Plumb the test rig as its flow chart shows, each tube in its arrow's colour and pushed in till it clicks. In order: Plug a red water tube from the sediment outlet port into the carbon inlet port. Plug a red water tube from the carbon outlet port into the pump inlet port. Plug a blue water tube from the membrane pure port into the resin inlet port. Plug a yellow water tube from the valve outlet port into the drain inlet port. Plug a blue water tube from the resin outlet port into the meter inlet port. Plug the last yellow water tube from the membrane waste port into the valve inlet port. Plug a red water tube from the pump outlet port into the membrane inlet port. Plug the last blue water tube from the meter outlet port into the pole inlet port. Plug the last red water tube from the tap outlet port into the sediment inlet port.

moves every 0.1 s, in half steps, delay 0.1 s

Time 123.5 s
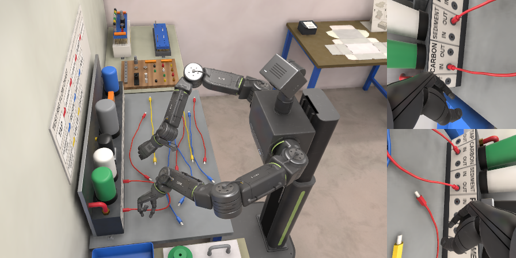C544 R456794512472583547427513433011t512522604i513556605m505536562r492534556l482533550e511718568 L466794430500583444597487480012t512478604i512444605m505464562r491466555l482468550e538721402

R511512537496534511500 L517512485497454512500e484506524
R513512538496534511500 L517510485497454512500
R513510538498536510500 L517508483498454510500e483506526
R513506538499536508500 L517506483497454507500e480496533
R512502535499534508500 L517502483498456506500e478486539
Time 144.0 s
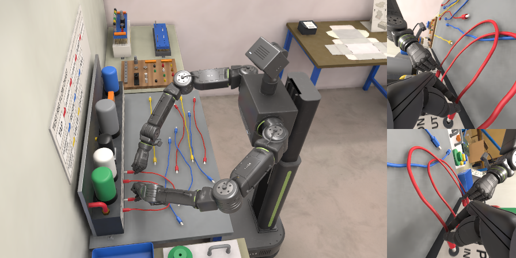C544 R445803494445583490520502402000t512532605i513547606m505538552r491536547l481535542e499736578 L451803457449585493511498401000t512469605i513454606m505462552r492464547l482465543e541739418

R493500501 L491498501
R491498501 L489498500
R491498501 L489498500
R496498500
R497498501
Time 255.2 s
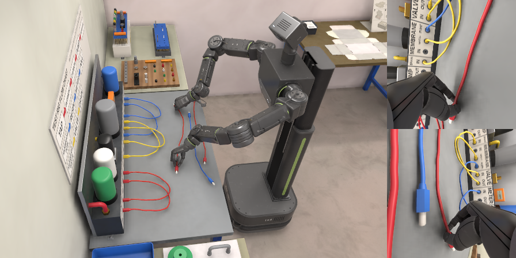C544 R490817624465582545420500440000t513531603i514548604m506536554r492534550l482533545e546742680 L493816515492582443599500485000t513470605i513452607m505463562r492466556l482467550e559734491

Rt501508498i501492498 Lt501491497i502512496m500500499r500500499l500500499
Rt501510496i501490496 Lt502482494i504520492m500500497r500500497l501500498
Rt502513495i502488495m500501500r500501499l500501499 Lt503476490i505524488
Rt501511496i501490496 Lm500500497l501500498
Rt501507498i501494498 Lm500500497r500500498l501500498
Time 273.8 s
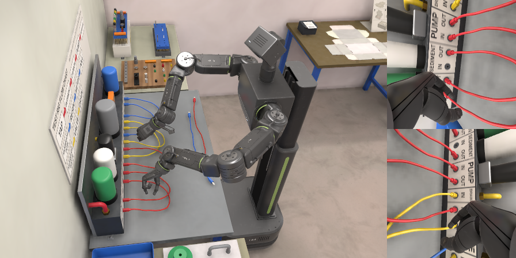C544 R450794540470582548425511434011t513523605i513556606m505537562r492534555l482533550e500724601 L467794457500582443598489485012t513478604i513444605m506464562r492466555l482467550e545723438

R514510512494532510500 L527510448498456510500
R512510513496534509500 L528508447498454510500e500506500
R513506512497534507500e502508475 L528506447497454507500e500504500
R513504512498532506500e502494468 L527502448497456507500e497498503
R513500512498530506500e503484467 L526500452498458506500e500506500
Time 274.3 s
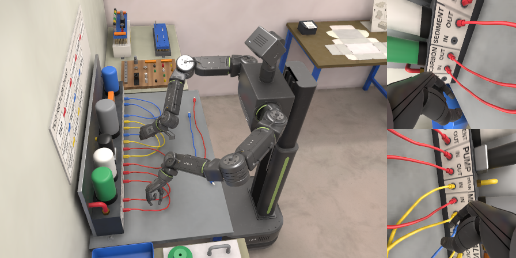C544 R453797543476582552411503454011t513523605i513556606m505537562r492534555l482533550e500727598 L473797445513582445598497518012t513478604i513444605m506464562r492466555l482467550e547724436

R511498511500524504500e505482467 L520498461499466504500e496506500
R508498507499520504500e504484474 L516498472499474502500e497504501
R506498507499512502500e502492479 L511498483497484501500
R502498505e501498492
Re500500494
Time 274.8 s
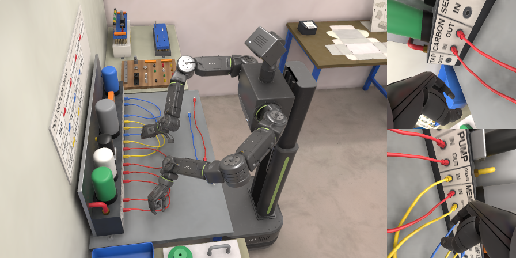C544 R455797544483582554405500470011t513523605i513556606m505537562r492534555l482533550e501723593 L477797437523582448591500540012t513478604i513444605m506464562r492466555l482467550e548725436

hold
hold
L501498503
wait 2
L501496503
L499496504
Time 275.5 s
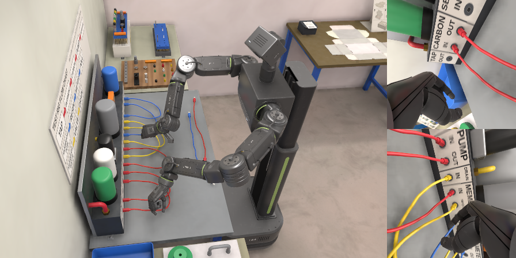C544 R455797544483582554404500471011t513523605i513556606m505537562r492534555l482533550e501723592 L478797437524582448591500541012t513478604i513444605m506464562r492466555l482467550e548725436

R501500503
hold
hold
R501498503
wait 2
B495496500
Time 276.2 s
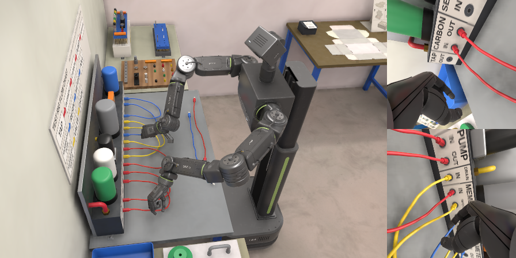C544 R454797544483582554404500471011t513523605i513556606m505537562r492534555l482533550e501723592 L477797437524582448591500541012t513478604i513444605m506464562r492466555l482467550e547725436

B487490500
B478484500
B470478500
B463472500
B457468500
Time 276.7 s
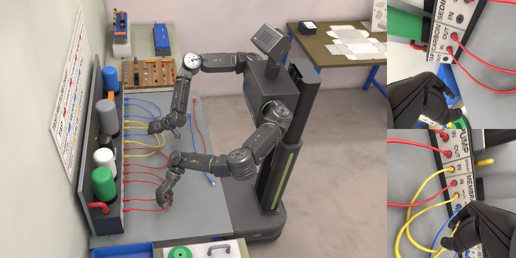C544 R464797554483582554404500471011t513523605i513556606m505537562r492534555l482533550e509723600 L487797446524582448591500541012t513478604i513444605m506464562r492466555l482467550e555725444

B453465500
B450462499
B448460499
B447460500
B448461500
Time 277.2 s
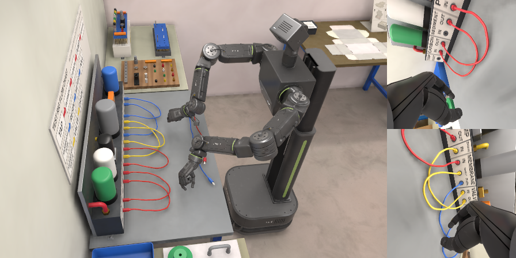C544 R488797578483582554404500471011t513523605i513556606m505537562r492534555l482533550e532723624 L510797471524582448591500541012t513478604i513444605m506464562r492466555l482467550e578725467

B450463500
B454466500
B460469500
B466474500
B473480500
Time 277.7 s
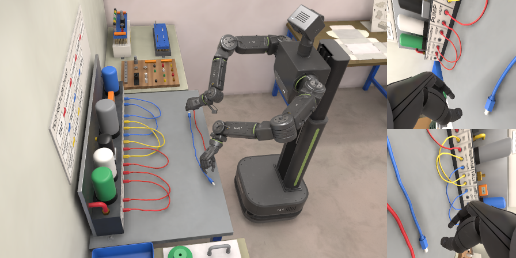C544 R510797601483582554404499471011t513523605i513556606m505537562r492534555l482533550e555723647 L533796493524582448591500541012t513478604i513444605m506464562r492466555l482467550e601725491

L501500498 B481486500
B490492500
hold
hold
hold
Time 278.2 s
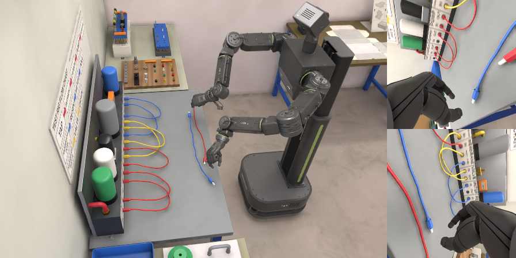C544 R516797607483582554404500471011t513523605i513556606m505537562r492534555l482533550e563723655 L539797499524582448591500541012t513478604i513444605m506464562r492466555l482467550e609725499

hold
hold
hold
hold
hold
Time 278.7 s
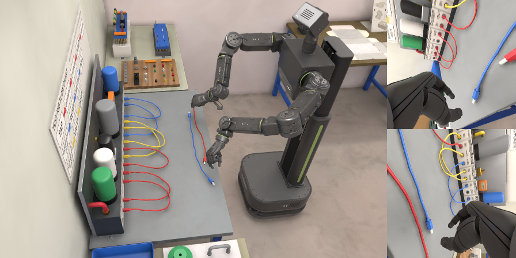C544 R516797607483582554404500471011t513523605i513556606m505537562r492534555l482533550e563723655 L539796499524582448591500541012t513478604i513444605m506464562r492466555l482467550e609725498

hold
hold
R503498503
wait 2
R494510500 L496510500
R486524498500502500500 L487524499
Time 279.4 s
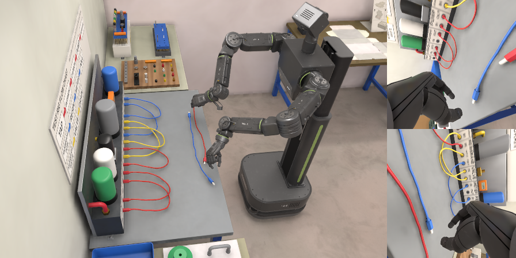C544 R516797607483582554404500471011t513523605i513556606m505537562r492534555l482533550e563723655 L539797499524582448591500541012t513478604i513444605m506464562r492466555l482467550e609725499

R472546495 L475546497
R464560494500504500500 L467560495
R464568494 L469570496
R472568495 L475568498
R484558498 L487558499
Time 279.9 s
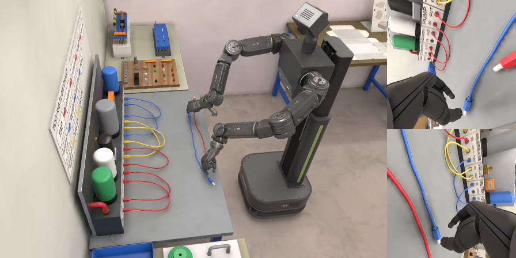C544 R509808605485582555404500473011t513523605i513556606m505537562r492534555l482533550e564731650 L533808498524582448591500542012t513478604i513444605m506464562r492466555l482467550e604730503

R493546501 L496546500e478526523
R499532502 L501532503e488518514
R501520503e507530494 L501518503e490512509
R501510503e503520497 L501508503
Re502516501
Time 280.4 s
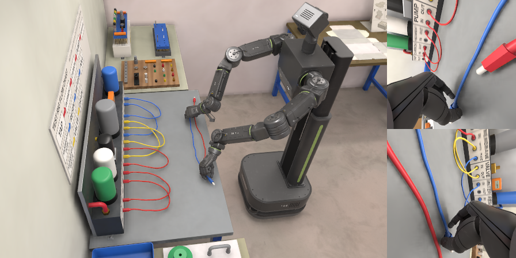C544 R508816605485582555404500473011t513523605i513556606m505537562r492534555l482533550e565740646 L531816498524582448591500541012t513478604i513444605m506464562r492466555l482467550e600736506

hold
Lt501496499i501503499
L502500501t501490498i501509498m500500498r500500498l500500498
Lt502485496i502514496m500500497
Rt501506500i501493500 Lt502483495i502516495r500500497l501500498
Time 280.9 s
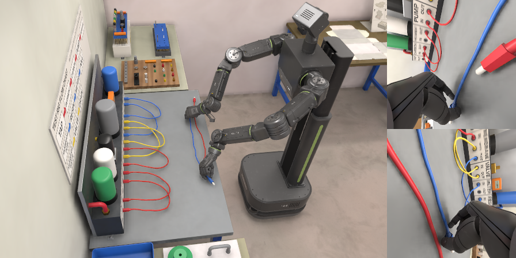C544 R508816605484582555404500473011t512523605i512556606m505537562r492534555l482533550e566741647 L531817498524582448591500541004t512472603i513448604m506463561r492466554l482467549e600736507

Lt502486495i503514495m500500497l501500498
Ri501493500 Lt501492498i501507498m500500497r500500498
Rt500506499i501491499 Lt501494498i501505498r500500498l500500498
Rt500505500i501491499 Lt501491497i501508497m500500497r500500498l500500498
Rt500505500i501491499 Lt501493498i501507498r500500498
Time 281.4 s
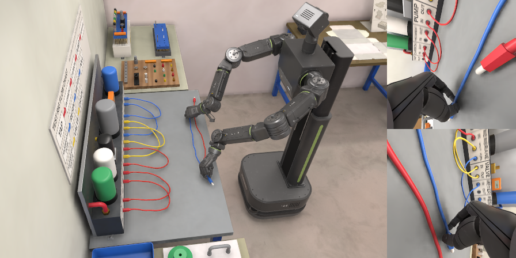C544 R508816605484582555404499473001t513530604i513551606m505537562r492534555l482533550e566741647 L531817498524582448591500541000t513468603i514452603m506463557r492466551l482467546e600736507

Rt500502500 Lt501491497i501509497m500500498r500500498l500499498
Rt501509497i502487496m500500499 Lt501489496i501511496m500500498r500499498
Rt502518494i504479492m500500497r500500498l500500498 Lt502486495i502513495m500499498
Rt503524490i505473488l501500498 Lt502488496i502511496r500499499l500499499
Rm500500497r500500497 Lt502486495i503513495r500499499
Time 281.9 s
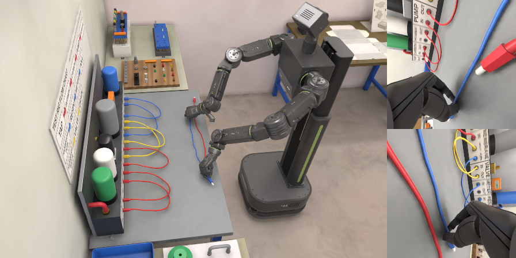C544 R508816605484582555404499473000t512531605i513547606m505537561r492534554l482533549e566741647 L531817498524582448591500541000t513468603i514453604m506463553r492466548l482466544e600736507

Rm500500497l501501498 Lt502484493i503516493l500499499
Rr500500498
Rm500500497r500500498l500500498 Lr499499499
R502498501r500500498l500500498 L503498503
R503492499 L502492505
R504478495m500500498r500500498l500500498 L501478509t501484493
